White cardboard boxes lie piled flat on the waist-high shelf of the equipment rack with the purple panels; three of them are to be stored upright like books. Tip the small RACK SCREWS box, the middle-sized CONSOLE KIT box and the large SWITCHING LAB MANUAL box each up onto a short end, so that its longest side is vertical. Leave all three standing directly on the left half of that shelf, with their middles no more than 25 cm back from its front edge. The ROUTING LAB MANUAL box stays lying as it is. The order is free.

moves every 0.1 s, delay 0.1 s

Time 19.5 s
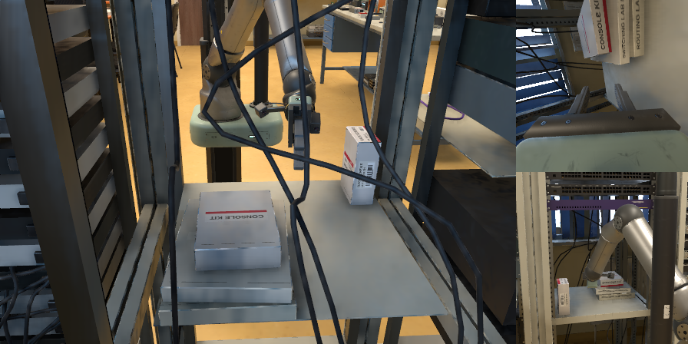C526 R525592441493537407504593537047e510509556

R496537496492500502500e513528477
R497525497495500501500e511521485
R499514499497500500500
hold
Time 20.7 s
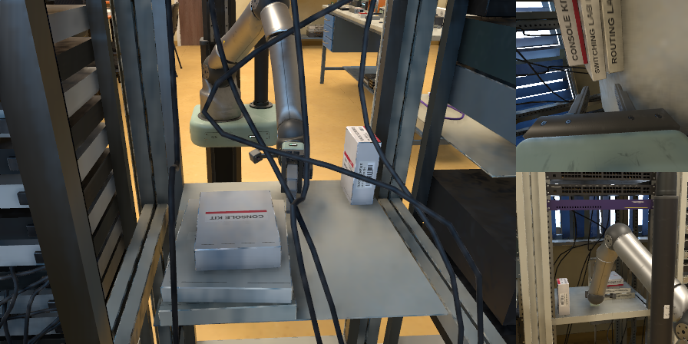C526 R521608432492526404502597526047e513522544

R493502479
R494501484
R496501490
R498500495
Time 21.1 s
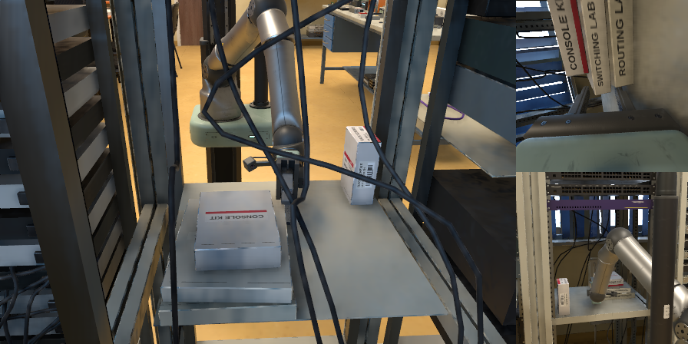C526 R519608426492526404502597526047e511525541

R500500498
hold
hold
R500500500500500500460
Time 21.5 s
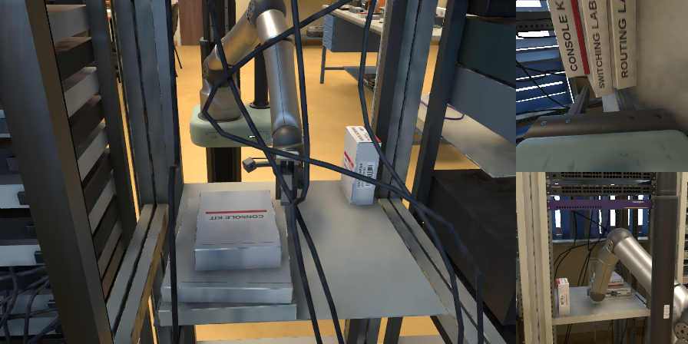C526 R519608425492526404502596526047e511525540

R500500500500500500460
R500500500500500500465
hold
R500500501
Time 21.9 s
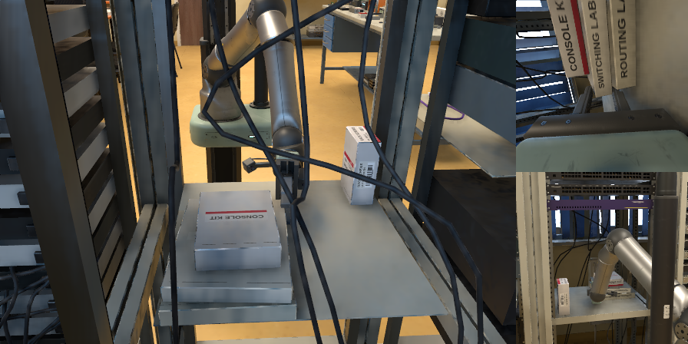C526 R519608425492526404502597525035e511526540

R499500506
R499500513
R499500523
R499500530502500500500e503485515
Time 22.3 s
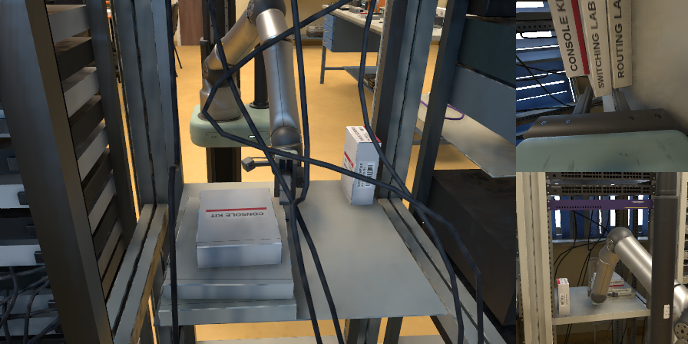C526 R518608428493524403502597524035e511524541

R497500533
R498501532
R498501525
R500501516
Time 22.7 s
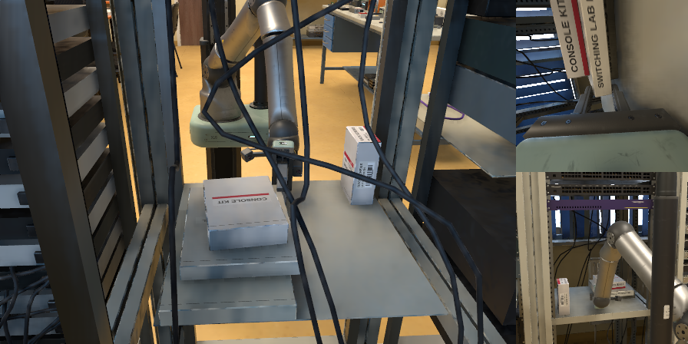C526 R517608443493524403502597524035e511518547

R499500508
R500500503503500500512
R500500501
hold
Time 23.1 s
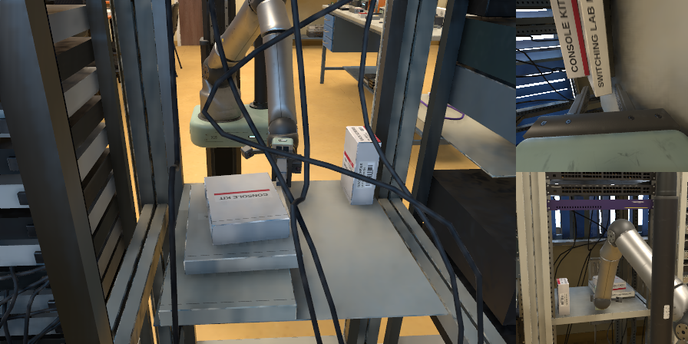C526 R517608445493525403502597525047e511517548

hold
hold
hold
R502499507
R504498516
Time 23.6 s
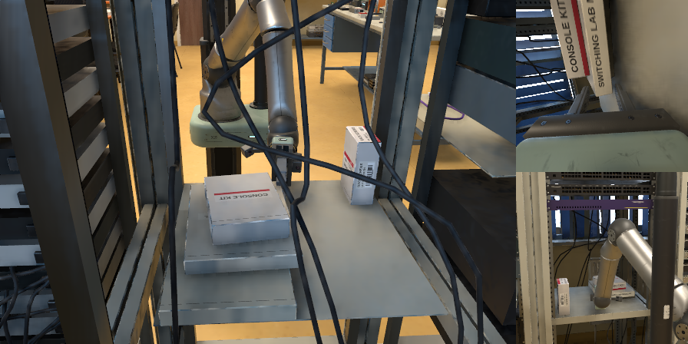C526 R517608445493526404502597526047e511516549

R505494523501499502500
R503490525504497506500
R499484519508494511500
R494479508511491515500
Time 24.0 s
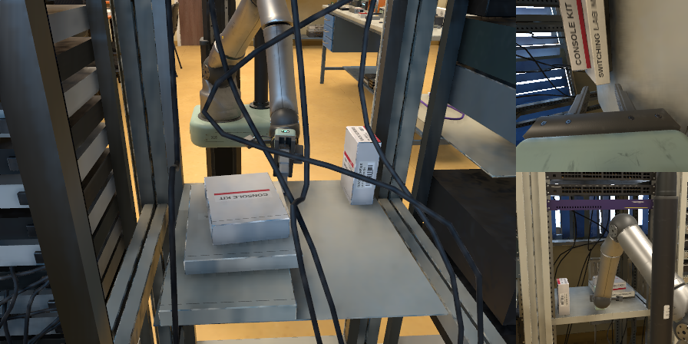C526 R519605455495530405494595530047e509508557

R492477502513490517500
R491477500514489519500e489479526
R491478493515489519500e497486521
R490480484515490519500e508495514
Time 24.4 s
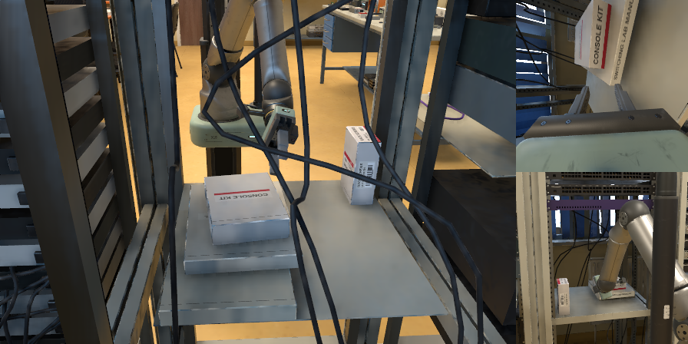C526 R515595456499548412464582545047e504499568

R491483477514489518500e523506507
R493484473514488518500e533517499
R492484470513488519500e530521490
R493484467510487518500e520522482
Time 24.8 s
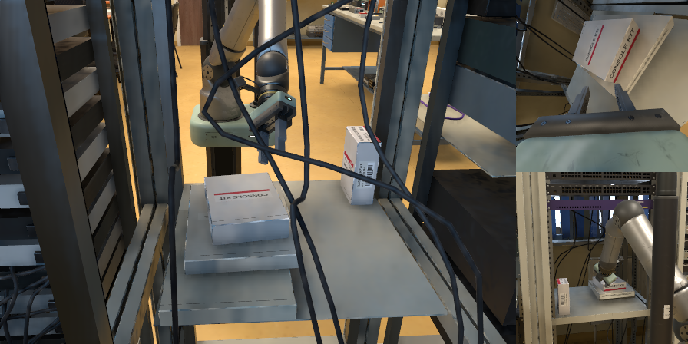C526 R511587445497565424436557551047e516504567

R492487462505485517500e503519474
R492490457500482516500
R492492454497480514500
R492494453496479514500e474516464
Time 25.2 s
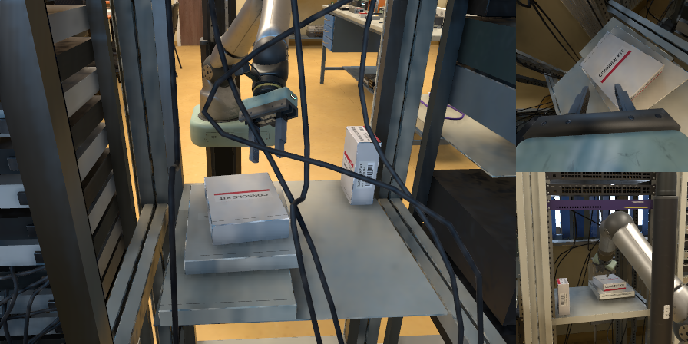C526 R508582430497569428415536538047e515511558

R493501452496479514500
R495510451496479514503
R493514450496479513500
R494516453496480512520
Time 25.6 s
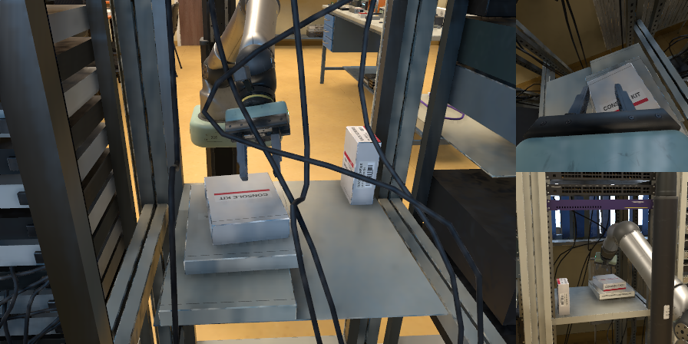C526 R505583406507566425401513503050e501525536

R494514464496484510500
R496509476497489506500
R498503487498495502500
hold
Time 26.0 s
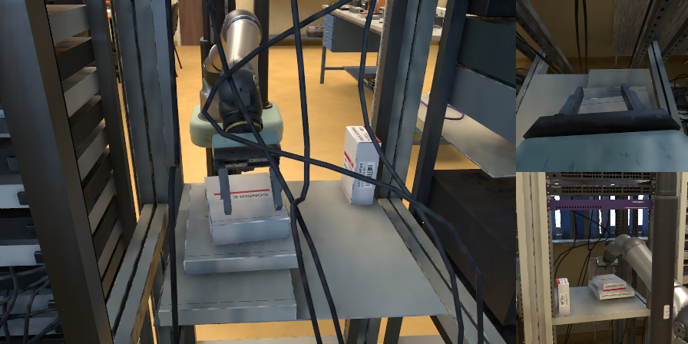C526 R503588392514564425402500482070e493538526

hold
R500500500500500500500
hold
hold
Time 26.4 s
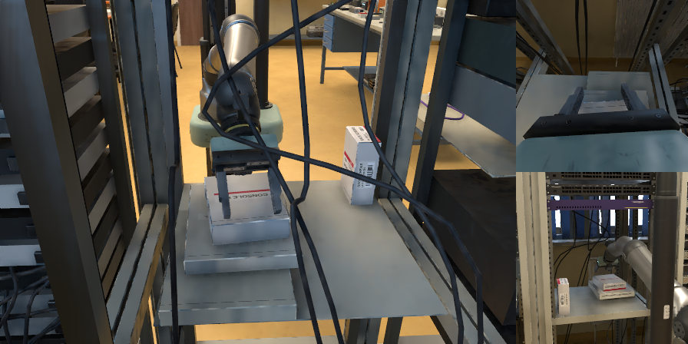C526 R503588392514564424402500481070e493538526

R500505499
R501509498
R500514498
R500515501
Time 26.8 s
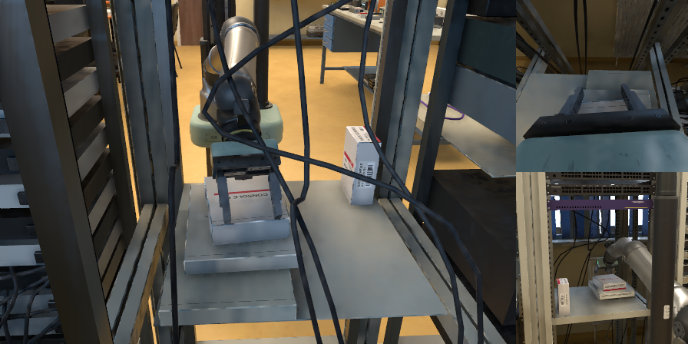C526 R503591391514564424402500481070e493539525

R498512510
R496506519
R494505528
R493505533
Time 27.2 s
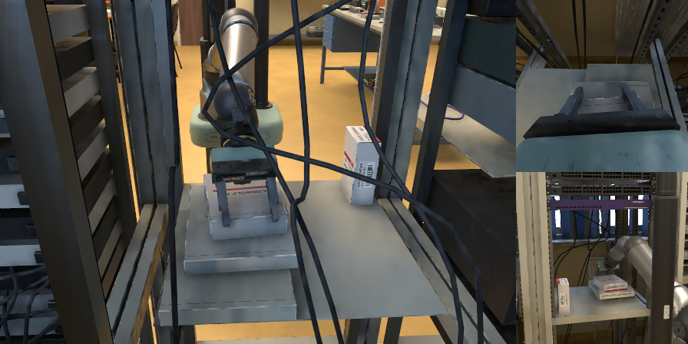C526 R502594398514563423402500482070e492531530

R494505535
R494505534
R495505530
R495504524
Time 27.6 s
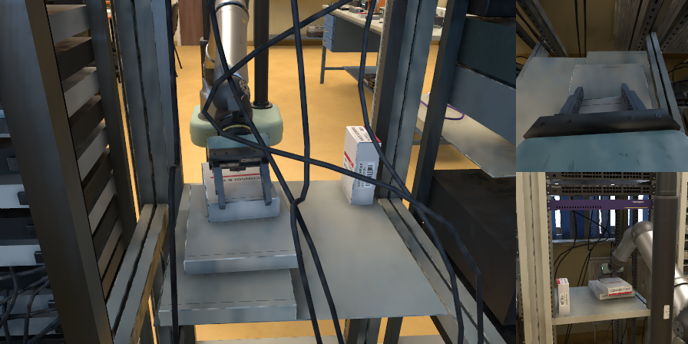C526 R499594411514563423402500482070e487520536

R497499515
R499492508501500500500
R500482507498503498500
R499477512496507495500
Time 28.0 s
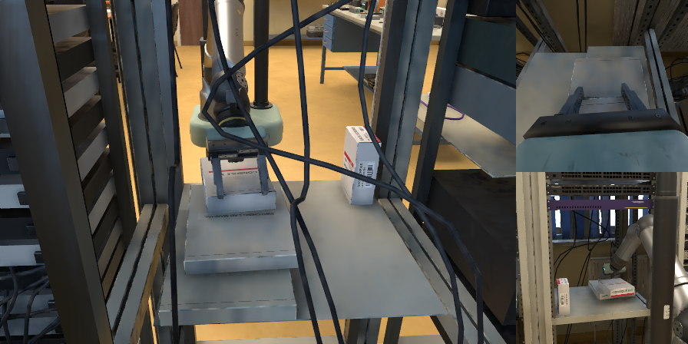C526 R499590417514562423401501483070e484512542

R496479520492511491500
R496484527489515489500e460479519
R494484532488517488500e467482520
R499485533487517487500e480485518
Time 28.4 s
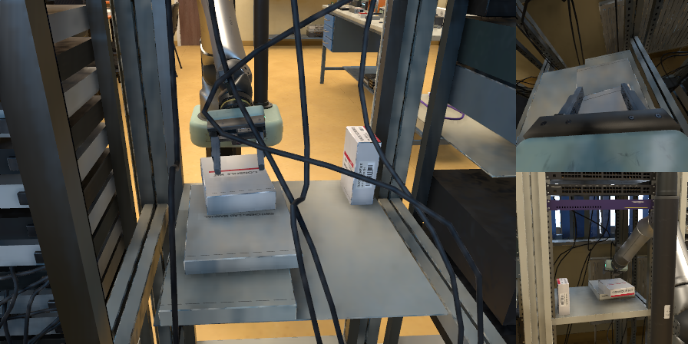C526 R497582428505548413401515503070e471503551

R496487533486518487500
R496490533486518487500
R495493532487518487500
R495495531487518487500e511496507
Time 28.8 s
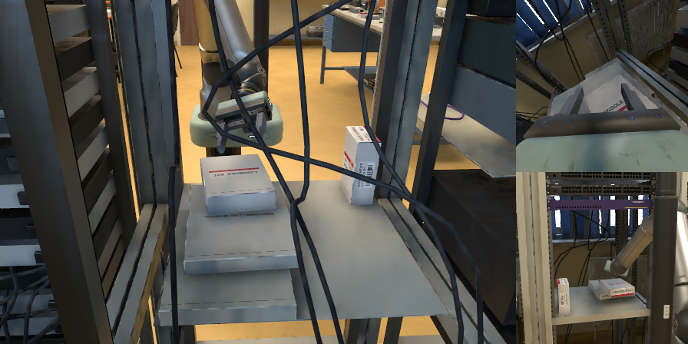C526 R495577443487530405410538524070e470499557

R495496531487518487500e514498504
R495497531487518486500
R496500530487516485500
R497504529487514484500
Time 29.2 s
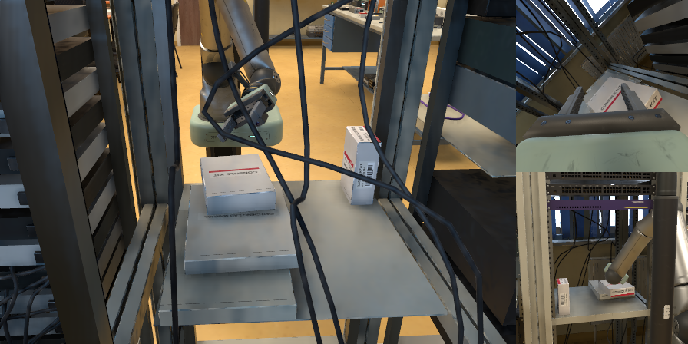C526 R493576457468516407429561535070e475498558

R498509526486512483500
R499513524486510481500
R501517522486509480500
R501519518485508481500
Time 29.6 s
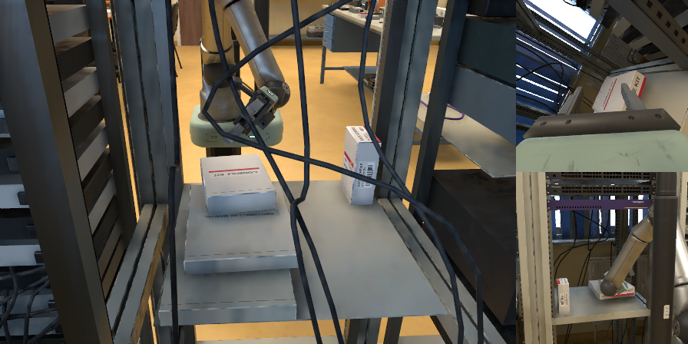C526 R493580467458508410452583529070e477500555

R502525512485508481500
R504528507485507480500
R505530503486507481500e506533468
R504528501487507483500
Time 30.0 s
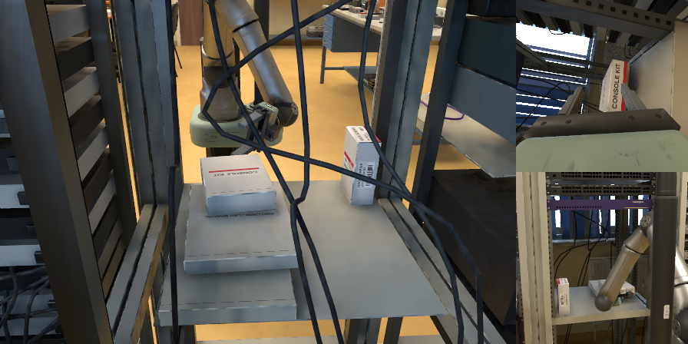C526 R494592472448501414485598510070e481514540

R503522500490505487500
R502514501494503492500e508513491
R501507500497501496500e507504497
hold
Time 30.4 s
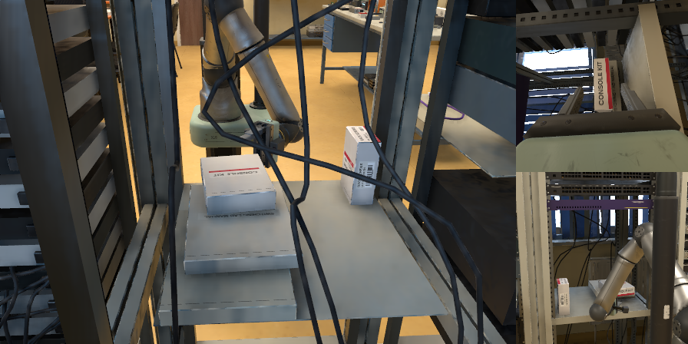C526 R495599472444500417500600500070e484521534

hold
hold
R498500495
R496500489
R494500481
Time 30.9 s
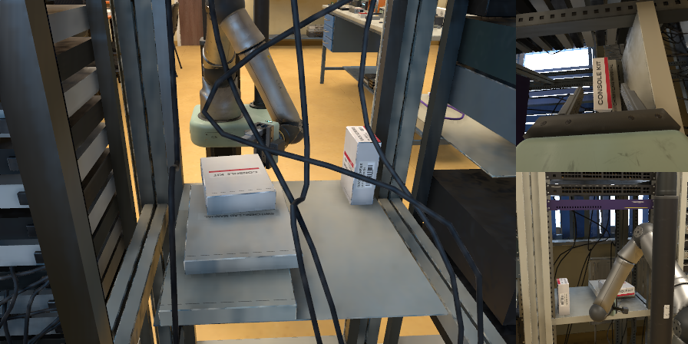C526 R495599471444500417500600500070e484521534

R494500474
R493501471
R494500472
R495500478
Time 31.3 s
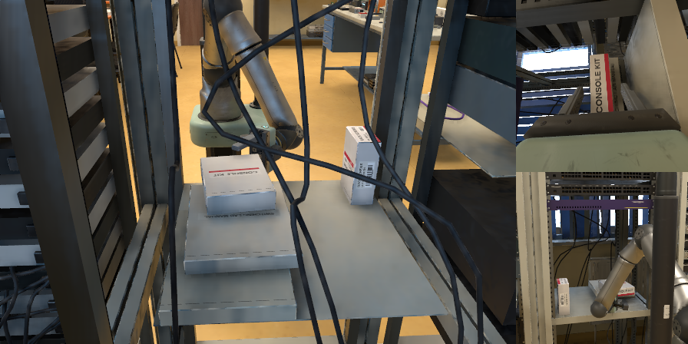C526 R492599459444500417500600500070e482524532

R497500485e494503497
R498500493
R499500498
R501500500500499500500
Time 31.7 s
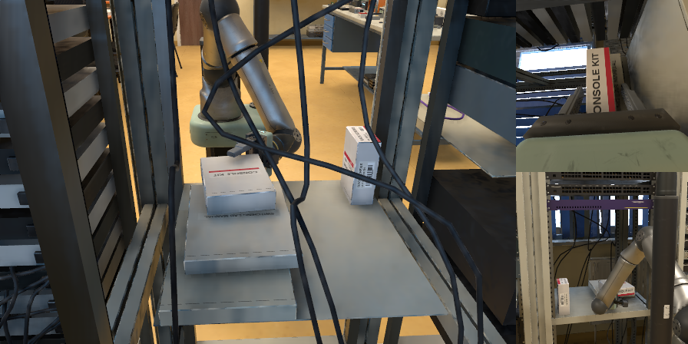C526 R490599454444500417500600500070e481525531

R500500500500499500460
R500500500500500500460
R500500500500500500460
R501501500500500500461
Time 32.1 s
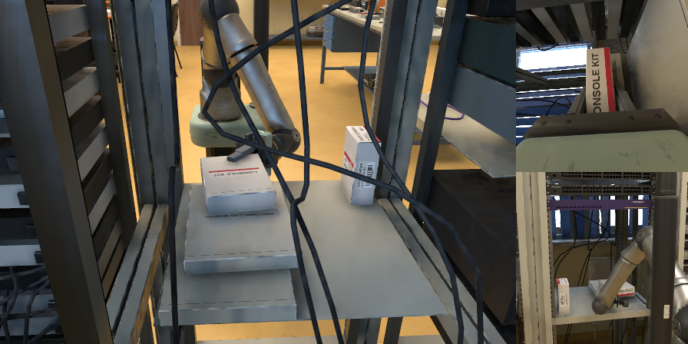C526 R490599454444499417500600500039e481525531

R500500500
R500495501
R500488501
R500483502
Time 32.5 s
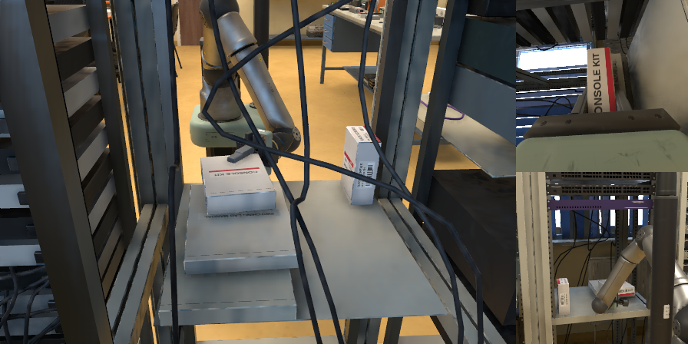C526 R491597454444501417500600501039e480523533

R500484502499500500500
R500489501
R500495500498500500500
hold
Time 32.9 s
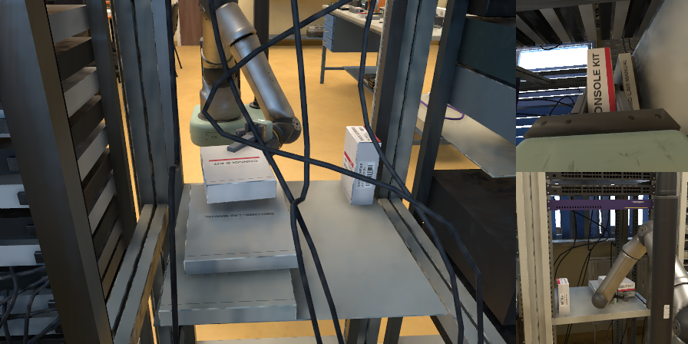C526 R491593454444501417500600501039e480520535

hold
R505495498501498502500
R512491495504495505500
R522483492508492508500
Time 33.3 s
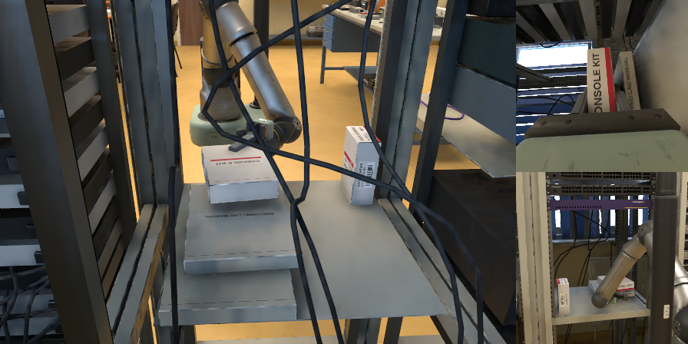C526 R493591453447502415496600504039e480518536

R530479488512489511500
R534475487514488513500e501482517
R535475486514487514500
R535478486514486514500
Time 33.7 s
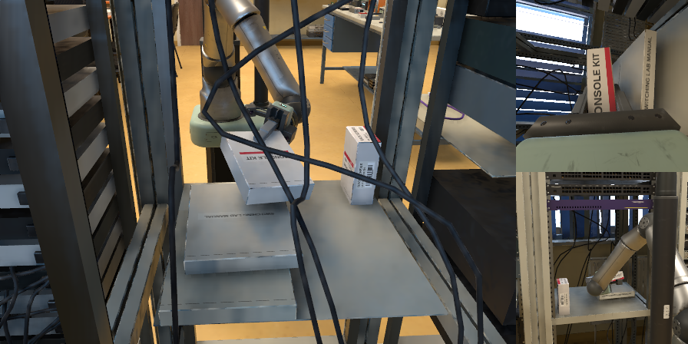C526 R505583448460511409478595522039e481512542

R535482487515486514500
R533487488515487514500
R532490488514486514500
R532493487514486514500
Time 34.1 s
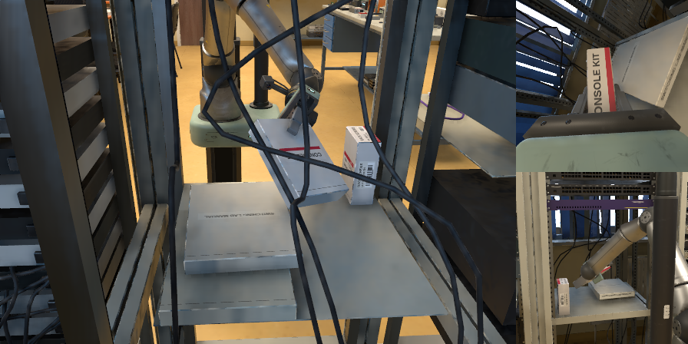C526 R522576442478530407449577537039e483506548

R530493487514486514500
R530495488513485515500
R530496488511484515500e503508492
R530498488509483516500
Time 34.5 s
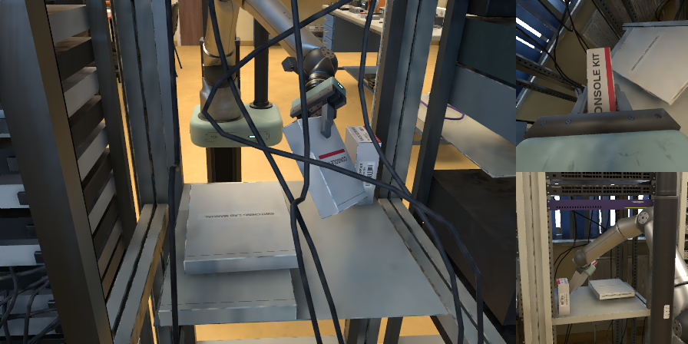C526 R534574437488544411428557538039e485507548

R528498488508482516500
R529499489507482515500
R527500489507482515500
R525501490508481516500
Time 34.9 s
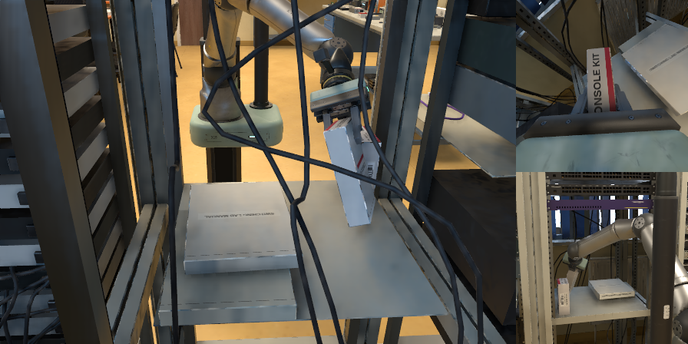C526 R548575431500557418407529520039e488514541

R523501492508481516500
R519503493507483515500
R517505495507484514500
R512509497505488510500
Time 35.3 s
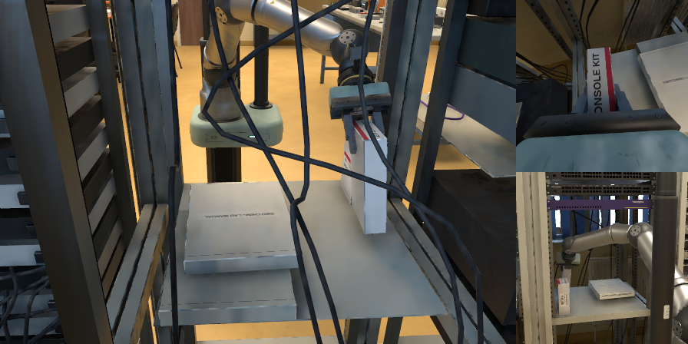C526 R557577428507568427400505496039e490523534

R507513498502493506500
R503514499501496503500
R501512500
R499508500
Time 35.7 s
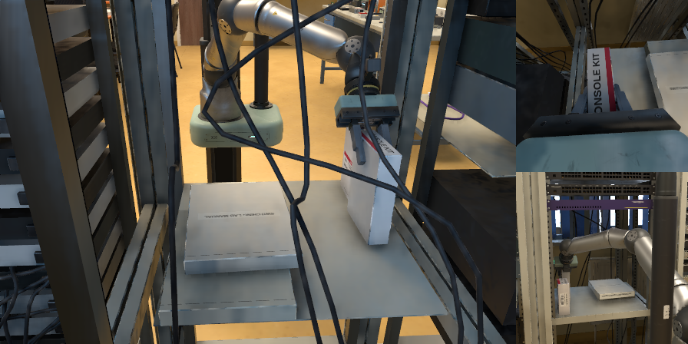C526 R559583427508570429401500489039e492527532

R500504500
hold
hold
R500503500501500500531
hold
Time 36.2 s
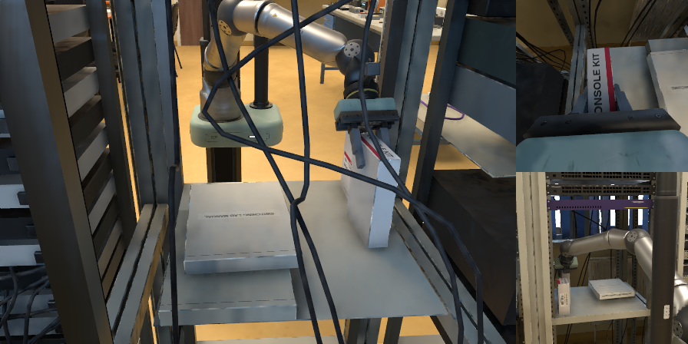C526 R559584427508571430401500489043e492527532

hold
hold
hold
hold
R500494501
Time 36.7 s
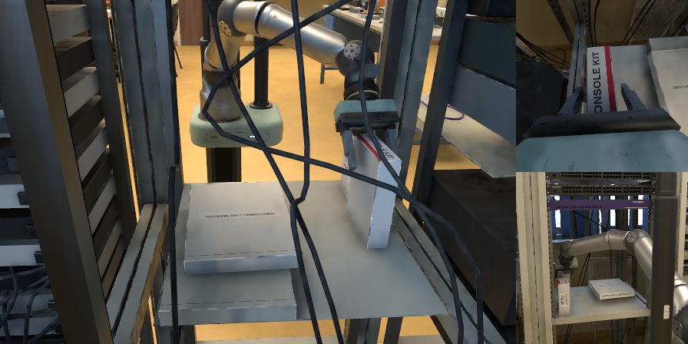C526 R559584427508571430401500489070e492528532

R499486503e496495502
R499475505499501500500e495491505
R498468507499502499500
R496469512498504496500
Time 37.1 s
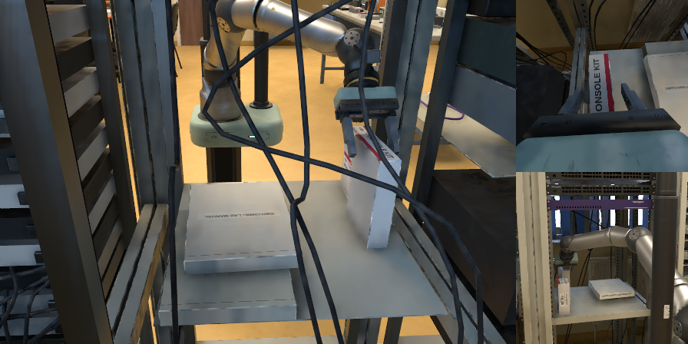C526 R559574429507570429400501490070e490524534

R492477516496508493500
R488488520494513489500
R485496523492516486500
R482500524492517485500
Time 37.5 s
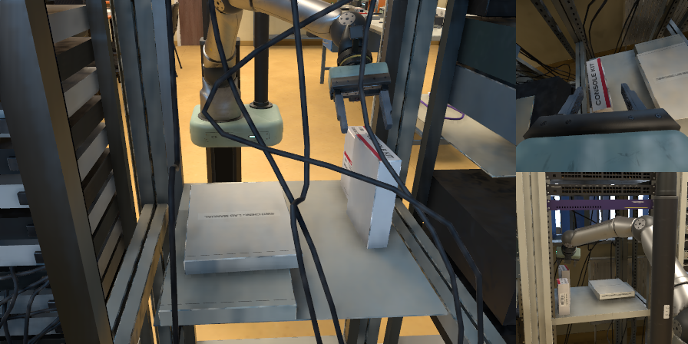C526 R554568438505562422402517507070e487511544

R482503524492517485500
R481506523491518485500e499483520
R479509522491518484500
R478512521492518484500
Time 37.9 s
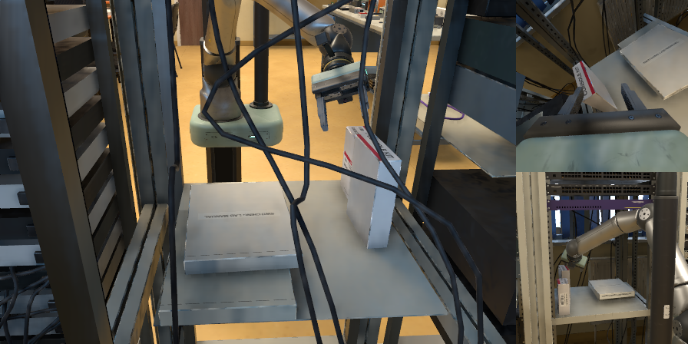C526 R545570448496551414413541528070e486502554

R477513521492518484500
R477514519490517485500
R477516516488516485500
R477517513487515485500
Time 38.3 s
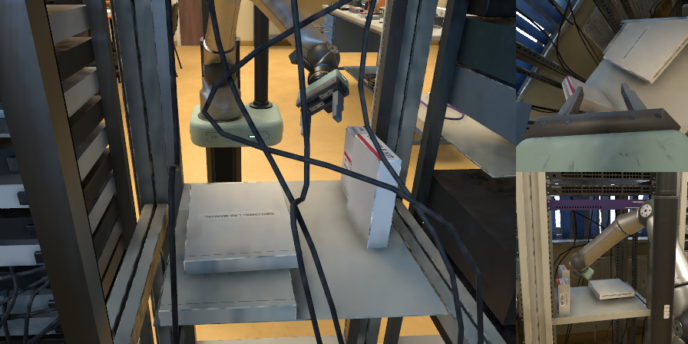C526 R536575456486541410432562539070e486500556

R478517512485514486503
R478517511484514486500
R478518509484514486509
R478520504484513486500
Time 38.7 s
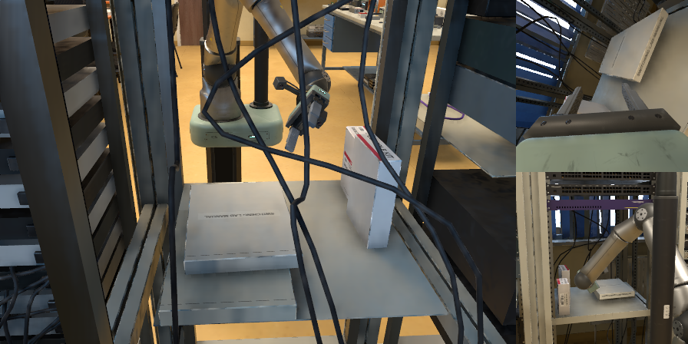C526 R525584461472522407459585533079e490505551

R478522499484513486505e506526473
R478524494484514486500
R479525491484514486500
R480525490485513487500
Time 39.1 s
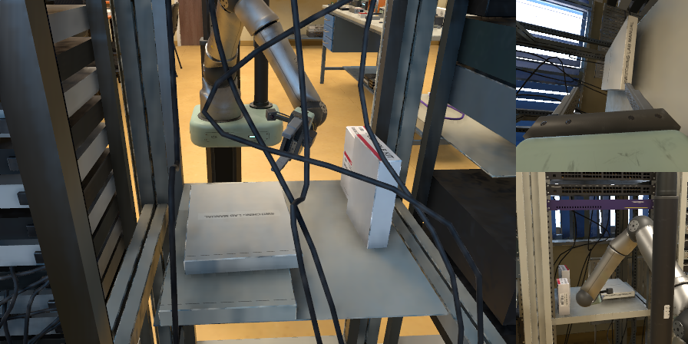C526 R516593460458509410481597518084e492514542

R480523491487512488500
R486517494490508491500
R491510496493505495500
R496505498497503498500
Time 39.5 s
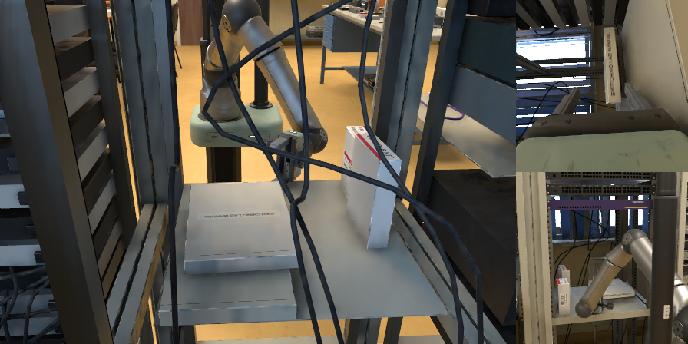C526 R509602456445500416499600501084e495529532

hold
hold
hold
R499500495
R497500489
